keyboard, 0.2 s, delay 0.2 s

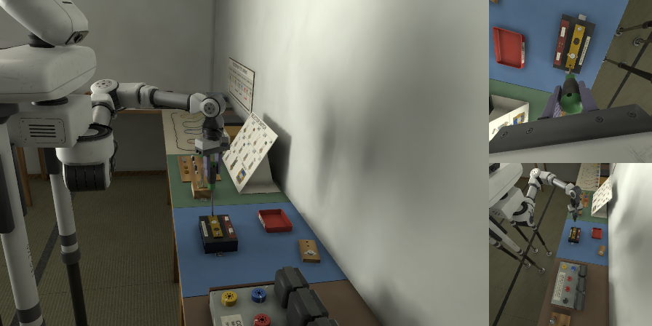R -76 484 1130, 2 100 1, -75 2 -66, 31. Base. Camera 709, 2 37 93, 100 -7 0

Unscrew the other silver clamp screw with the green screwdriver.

> d1 s2 q24 x9
